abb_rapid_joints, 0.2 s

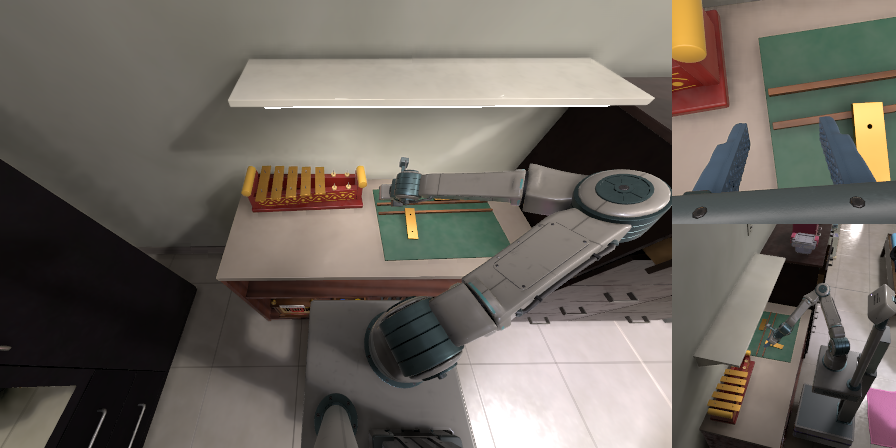R joints 67 64 78 133 64 -54 83, 544 -47 157, 57 -2 -82, -3 -100 1, 53. Torso joints 535. Base. Camera -5 150 775, 57 0 -82, 1 -100 0
MoveAbsJ [66.7,63.7,78.1,133.2,63.6,-53.7,83.0], vmax, fine, tool0;
g_MoveTo 53.3;
Set_torso [535.4];
Set_base [0.0,0.0,0.0];

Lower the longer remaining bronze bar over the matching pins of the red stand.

MoveAbsJ [73.9,65.8,75.3,136.2,57.4,-51.3,82.5], vmax, fine, tool0;
Set_torso [536.3];
